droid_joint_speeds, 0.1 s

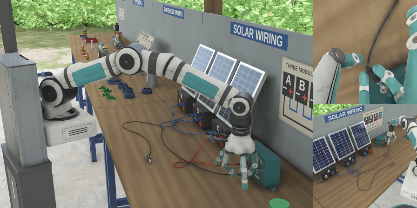R joints 53 61 53 0 66 -39, 484 -573 50, -1 0 -100, 97 -24 0, 25, tips 0 -19 145, 97 -32 141, 14 17 146, -13 15 145, -97 -32 140. Torso joints 679. Base. Camera -402 -1512 719, 49 82 -31, 85 -52 -3

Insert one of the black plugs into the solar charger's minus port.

[0.07, -0.27, 0.48, 0.25, -0.50, 0.00, 0.86, 0.000, 0.000, 0.000, 0.000, 0.000, 0.000, 0.000, 0.000, 0.000, 0.000, 0.000, 0.000, 0.000, 0.000, 0.000, 0.001, 0.000, 0.000, 0.00]
